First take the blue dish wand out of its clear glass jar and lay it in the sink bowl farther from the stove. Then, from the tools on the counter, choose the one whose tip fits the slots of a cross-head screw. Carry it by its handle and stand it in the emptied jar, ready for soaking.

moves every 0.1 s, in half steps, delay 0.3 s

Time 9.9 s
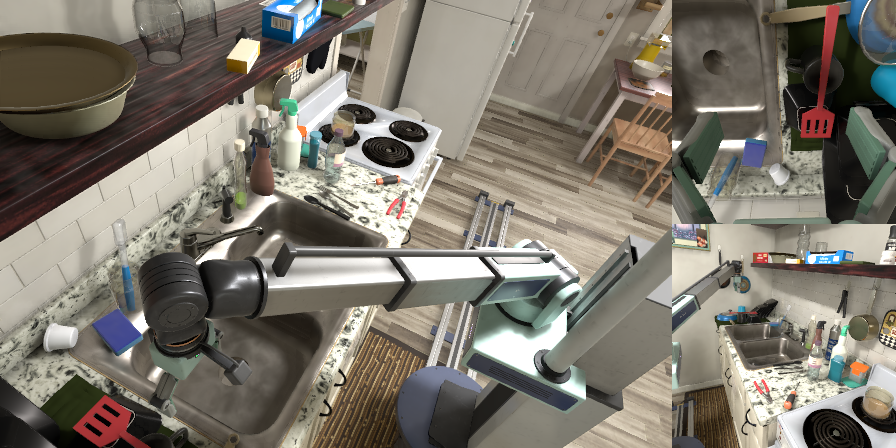C543 R466662320500600500459500409096e487614331

hold
R496502511500500503500
R489508525499498508500
R480514551498498517500
R470522574497496528500
R463528596498496535500
R456532609498494541500
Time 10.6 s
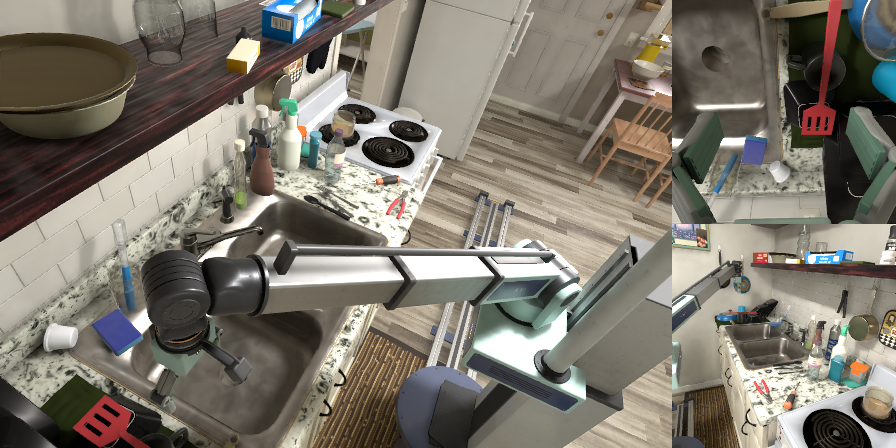C543 R465663323497600500459499409096e487614332

R451534616496494542500
R450534619497492544500
R452534620497494544500
R452534620497494544464
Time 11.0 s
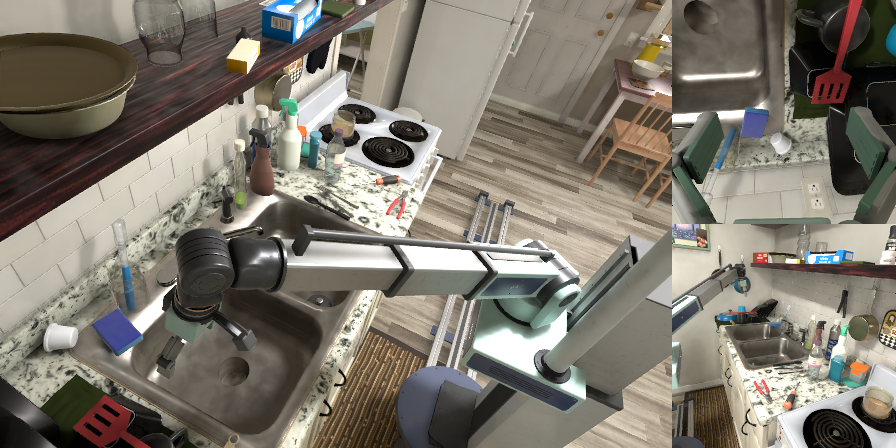C543 R457668342474597497464488408096e494622352

R452534620496494545500
R450534619496494545500
R452534620496494545500
R450534619497494544500
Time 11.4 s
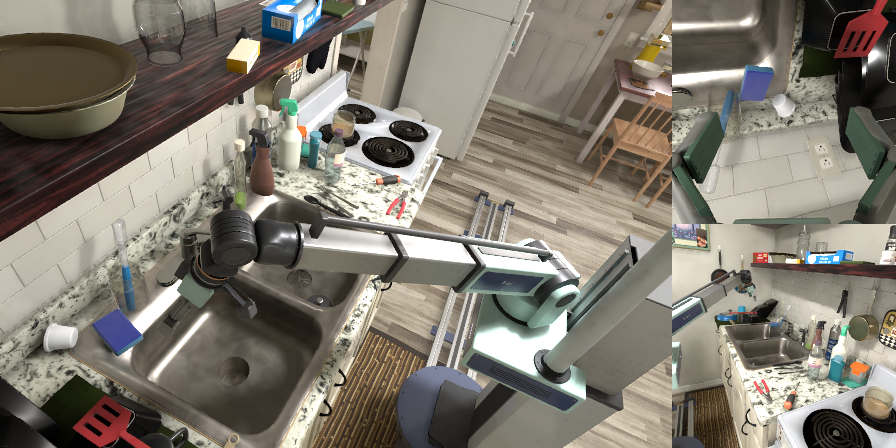C543 R450674360453588494471479407091e498630367

R452532620497494544500
R453532619497494544500
R452532620496494545500
R449534617496494545500
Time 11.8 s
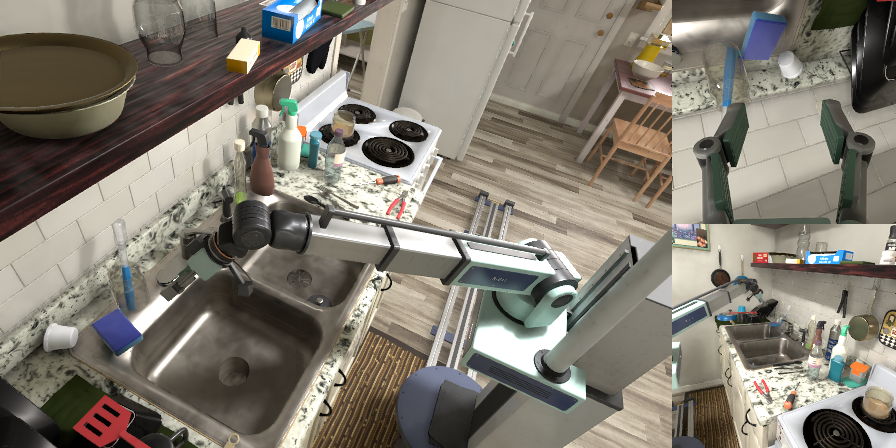C543 R441679380432573490481470406060e503643388

R442538612497494544500
R435542606498494541500
R428546588498496535500
R423548567497498528500
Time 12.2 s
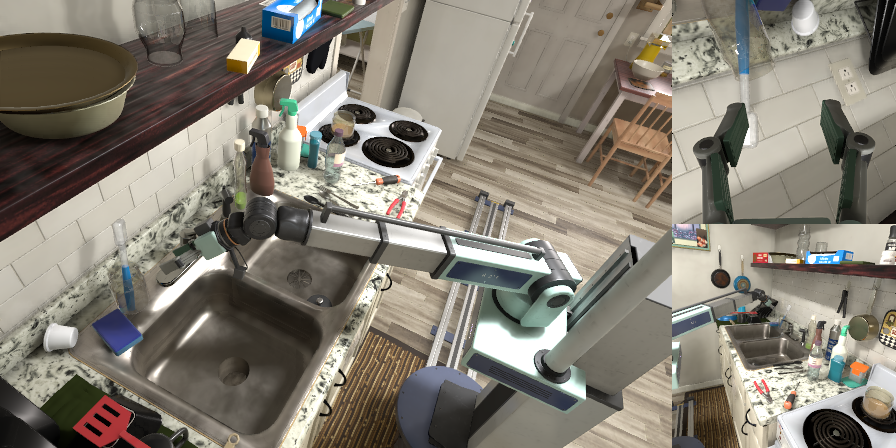C543 R433685401416553485494465407060e505658408

R430542537500500518500
R443532513500500510500
R464520501
hold
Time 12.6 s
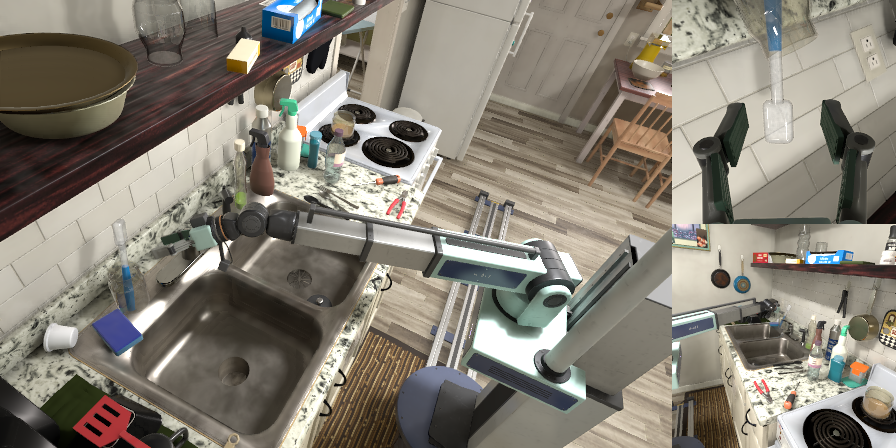C543 R420693415408535482504463407060e499674423

hold
hold
R499500498500500500485
R486500496
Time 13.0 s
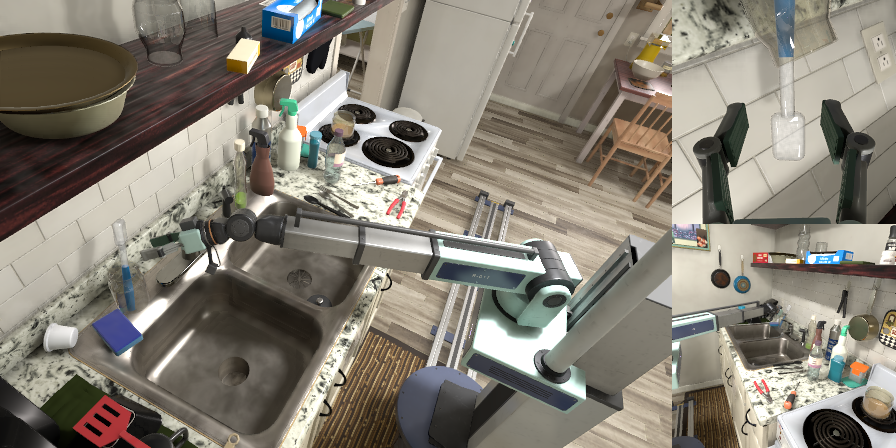C543 R414697416407532483505463407060e492680425

R472502495
R451504491
R440506490
R437508487
R444510489
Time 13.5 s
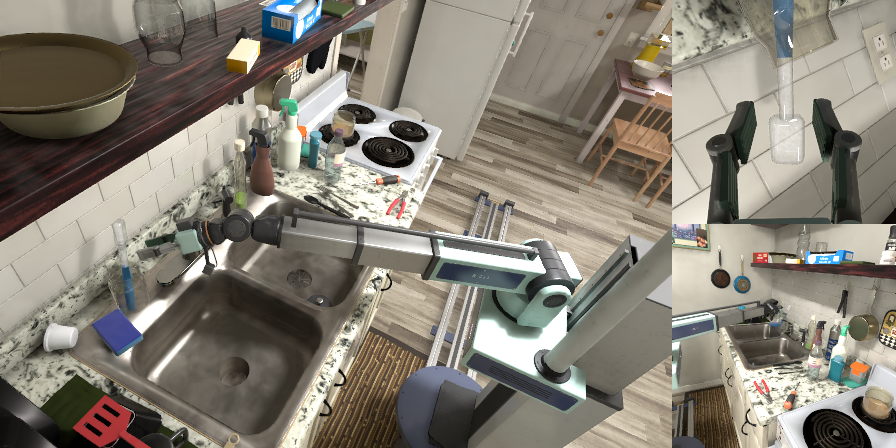C543 R410697415407532483505463407045e488680424

R455510490
R466510494
R479508497
hold
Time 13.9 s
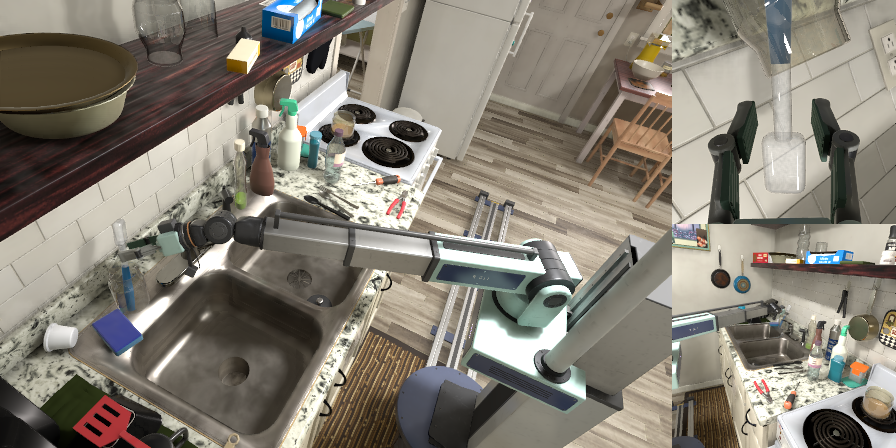C543 R401698413407532482505463407045e480681423

hold
R500500500500498500460
R500500500500498500460
R500500500500500500460
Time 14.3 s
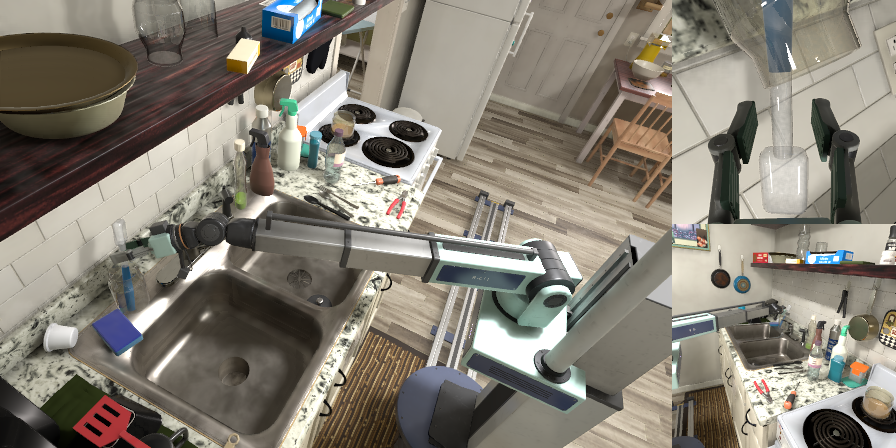C543 R398699413407532483505463407045e476682422

R500500500500500500462
hold
hold
hold
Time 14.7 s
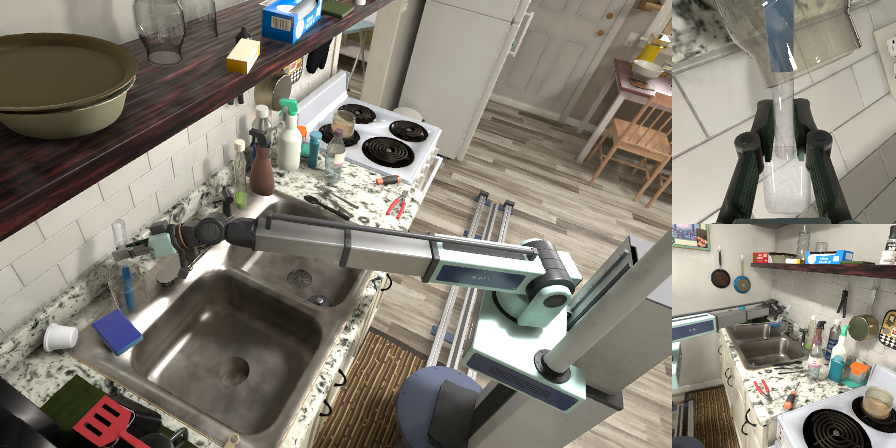C543 R398699413407532482505464407014e475682422

hold
R500482503
R498462507
R497430515
R495406519
R495386525
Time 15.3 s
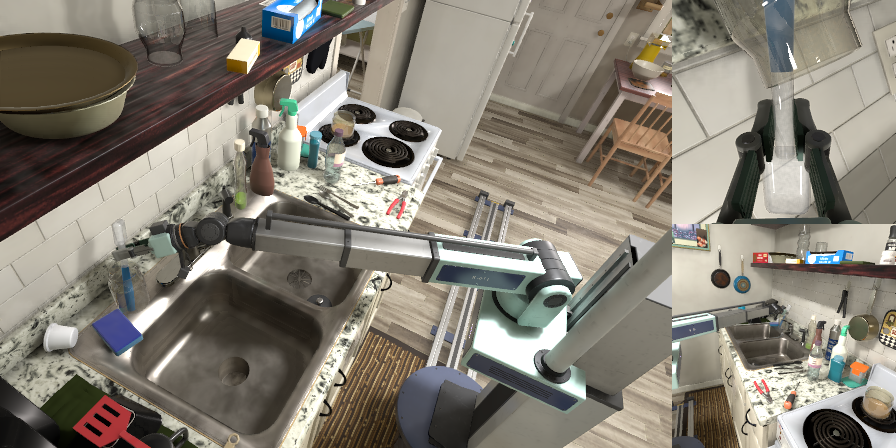C543 R398699413407532482506463407014e475682423

R495376525
R495380525498500501500
R495390525
R495414519
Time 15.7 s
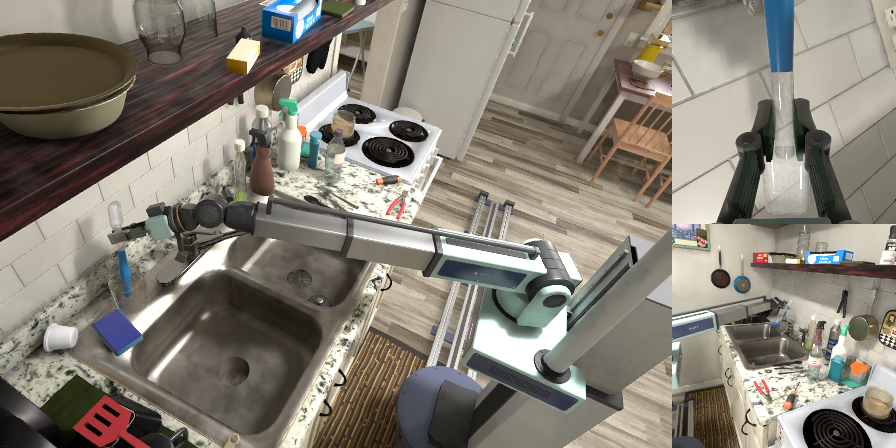C543 R397682416407532482505463407014e474664426

R497438513
R499466506
hold
hold
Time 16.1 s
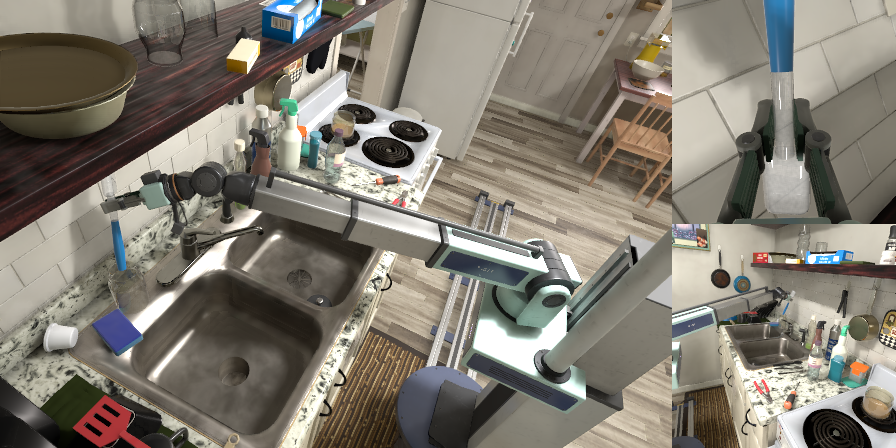C543 R396666420407532482506463407014e473652429

hold
R511506491502500493500
R526514481504498486500
R549524468506496476500
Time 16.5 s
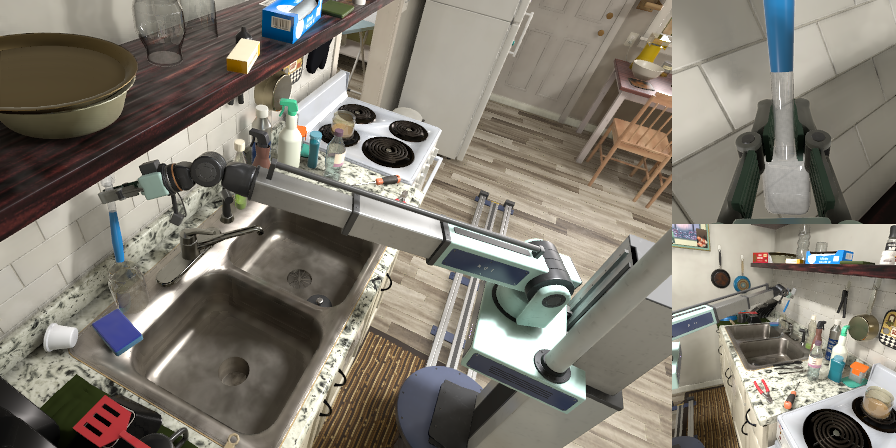C543 R396661421407532482506463407014e473648430

R565532456509494470500
R579540448509492461500
R588544443511492457500
R592544439511492454500
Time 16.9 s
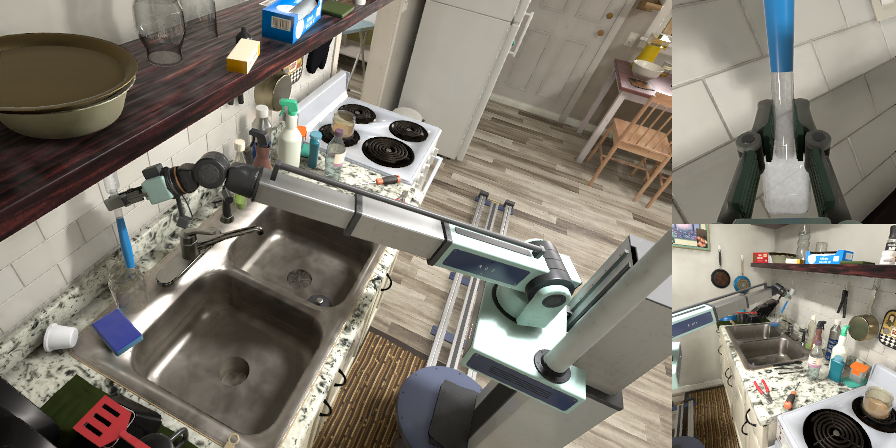C543 R401664417410540481504465406014e475647428

R594544438513492453500
R594546441513490453500
R592550439511490454500
R592554442511490454500
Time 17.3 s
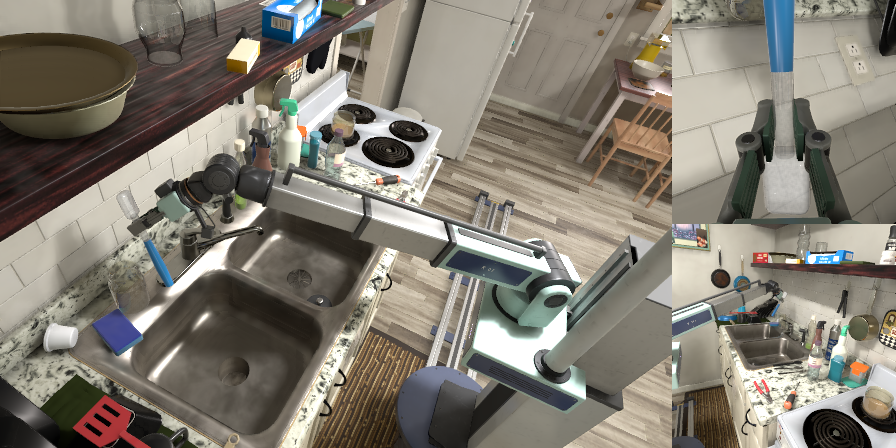C543 R416671407424562481500471404014e483643420

R589560442511490454500
R585568446513490453500
R582576448513492453500
R576588450513492453500
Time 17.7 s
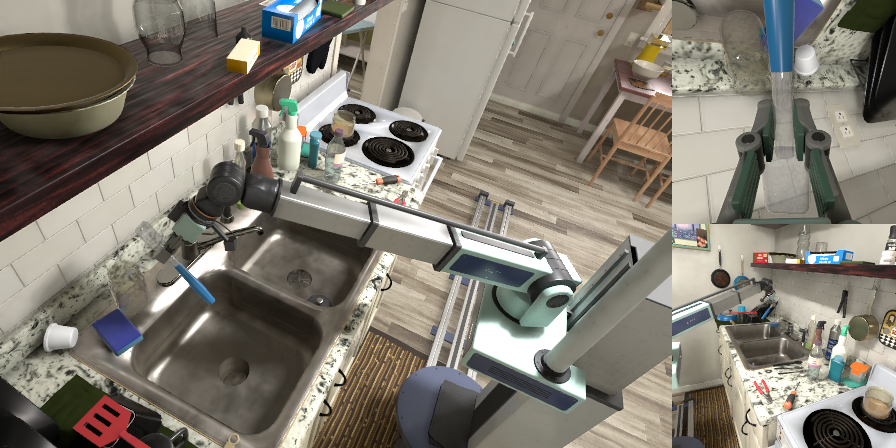C543 R432680397445581482499478402014e487640410

R573598453513492456500
R565610459511490457500
R556618467510492458500
R544626474509492461500
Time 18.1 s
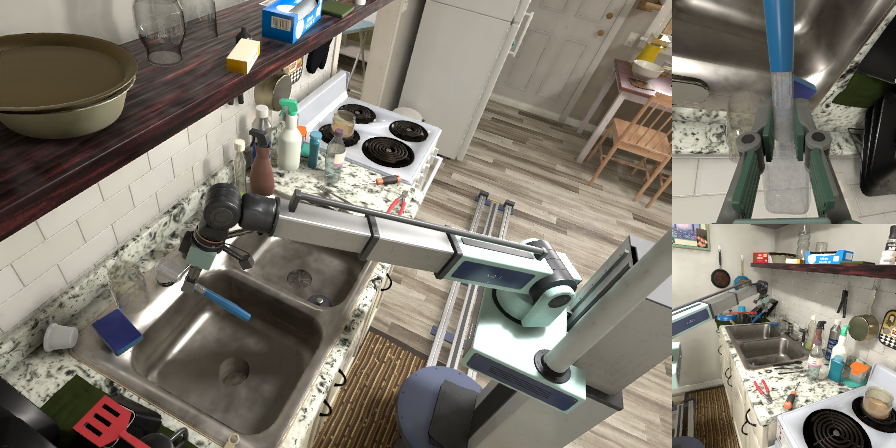C543 R447696387473595488499487401014e487648397

R532632482510494465500
R521634488509494470500
R512636493507494474500
R506636498506494476500
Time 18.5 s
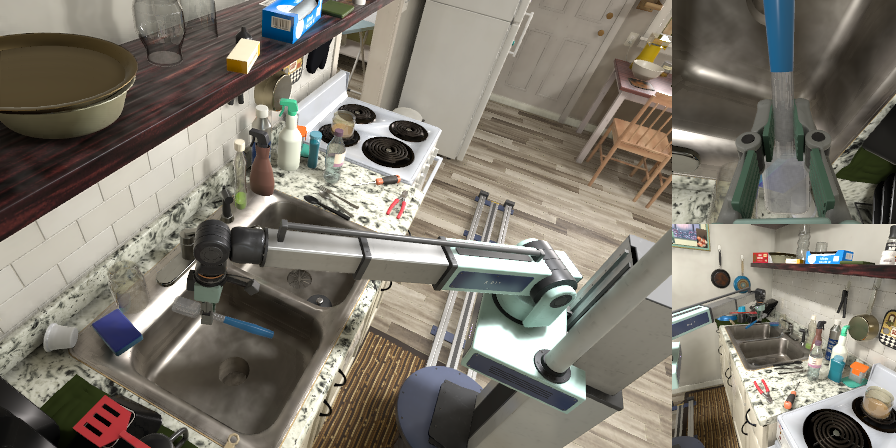C543 R455715382494600492501492400014e484659391

R503636500505496478500
R503636500506496479500
R501634502506496479500
R503624500505496481500
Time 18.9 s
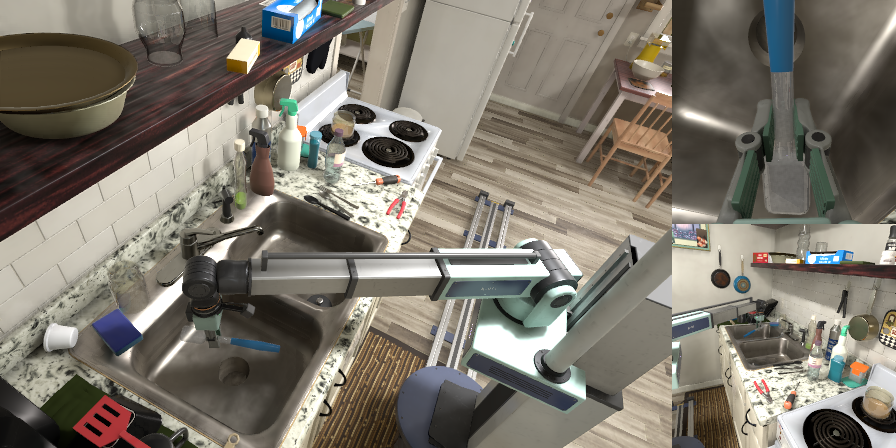C543 R457738381510599497503496400014e477680388

R501608502504496483500
R501584502503498487500
R500562500
R500546500502500496500
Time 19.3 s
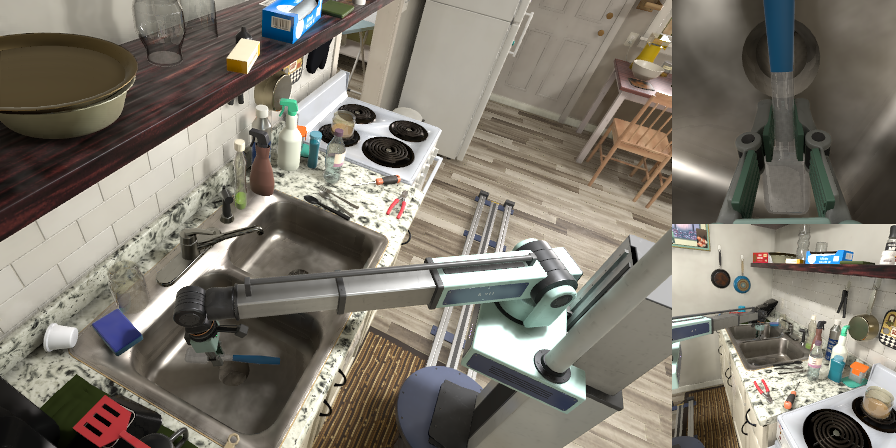C543 R458761381522597500505499400014e470701386

R500534500
R500522500
hold
R500504500
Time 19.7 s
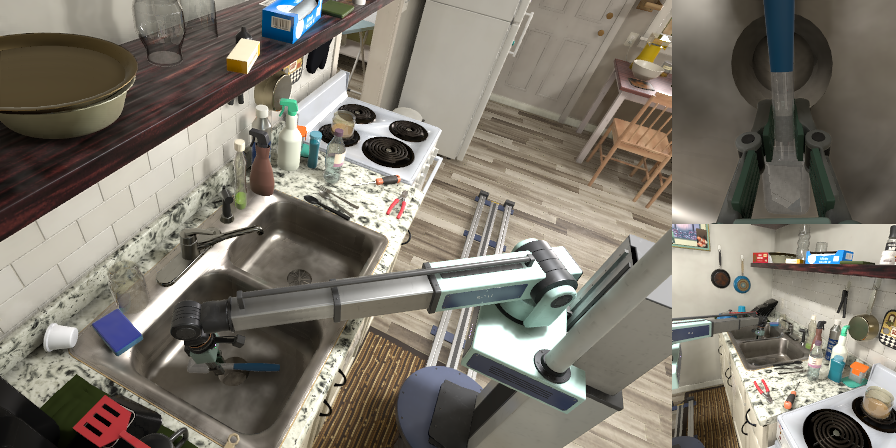C543 R458773381527596502506500400014e467715385

hold
hold
R500504500500500500540
hold
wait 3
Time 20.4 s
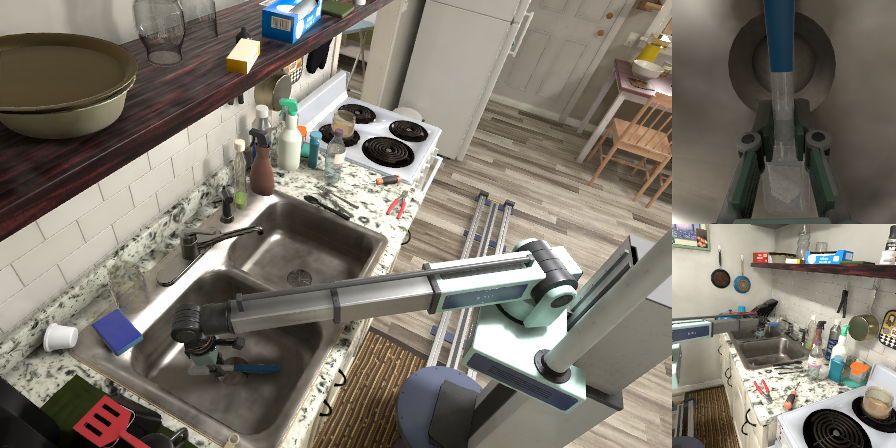C543 R458774381527596502506501400014e467716384

hold
hold
hold
R503482500500506500500
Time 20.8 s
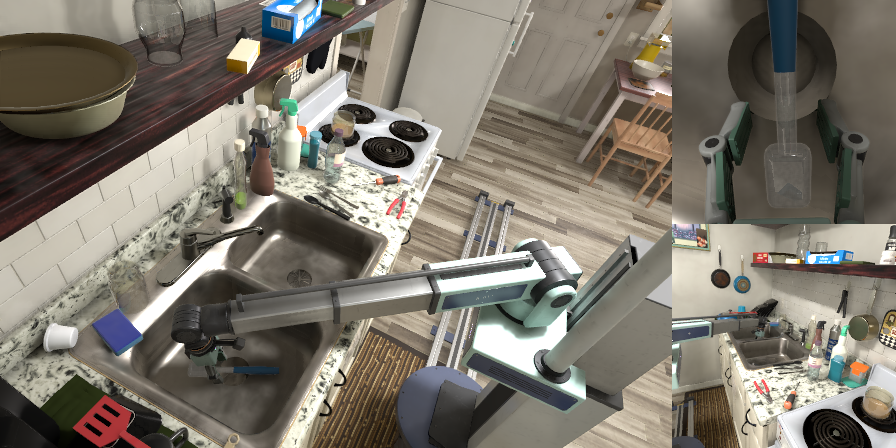C543 R458774381527596502506501400054e467716384

R506460501498512501500
R511426501500520503500
R515402503500528503500
R519382505501536504500
R522372508501540504500
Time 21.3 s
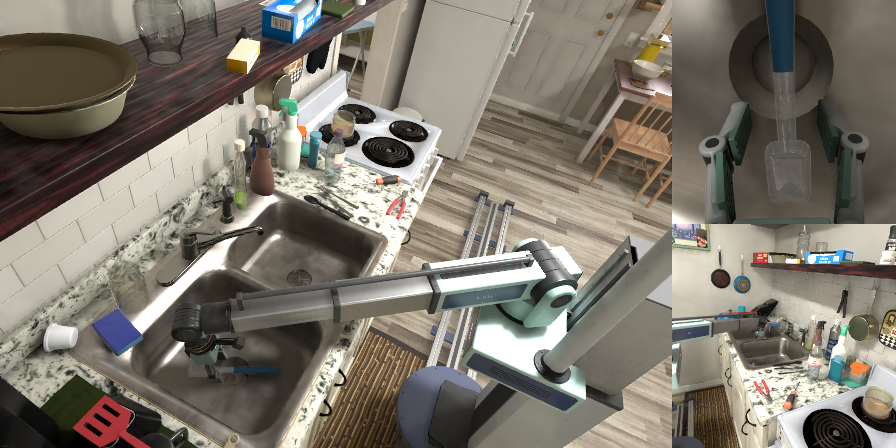C543 R458772381527596501503500400054e467714385

R527368514501544504500
R532372523500546503500
R538382536501546502500
R545394548501548502500
